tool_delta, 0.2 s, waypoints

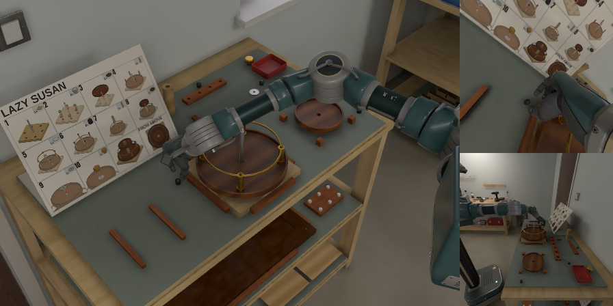R -141 1008 949, 0 100 0, -68 0 74, 14, tips 15 27 125, 15 67 126, 6 43 74, -10 40 66, -22 39 60. Base. Camera 1066, 0 70 71, 100 0 0

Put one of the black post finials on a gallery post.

R500501508499499500501t500500500i499501500m499500500r500500500l501500500 B500500500
